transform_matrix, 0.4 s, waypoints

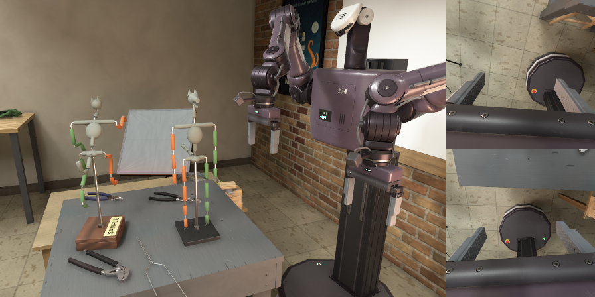R 444 9 1014, 0 0 -100, 0 -100 0, 110. L 366 350 925, 0 0 -100, 0 -100 0, 110. Base. Camera 1003 791 1281, -45 -85 -28, -88 47 0
right matrix: 1.000 0.000 -0.002 0.444 0.000 -1.000 -0.002 0.009 -0.002 0.002 -1.000 1.014; gripper: 0.110
left matrix: 1.000 0.000 -0.001 0.366 0.000 -1.000 -0.002 0.350 -0.001 0.002 -1.000 0.925; gripper: 0.110
base: 0.000 0.000 0.000

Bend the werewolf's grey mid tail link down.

right matrix: 1.000 0.000 -0.001 0.443 0.000 -1.000 -0.001 0.009 -0.001 0.001 -1.000 0.954
left matrix: 1.000 0.000 -0.001 0.366 0.000 -1.000 -0.001 0.351 -0.001 0.001 -1.000 0.864
